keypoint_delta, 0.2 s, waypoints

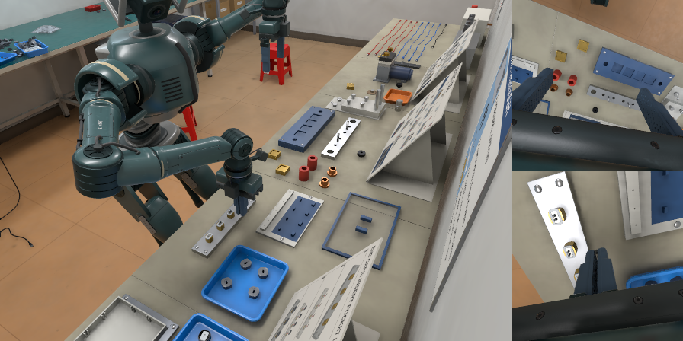R -61 665 710, 0 100 1, 86 0 -51, 3. L 40 403 1092, 0 100 0, 39 0 92, 110. Base. Camera 725, -2 60 80, 100 3 0

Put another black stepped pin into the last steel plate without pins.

R460499468495500503503501498 L499500500 B500499500
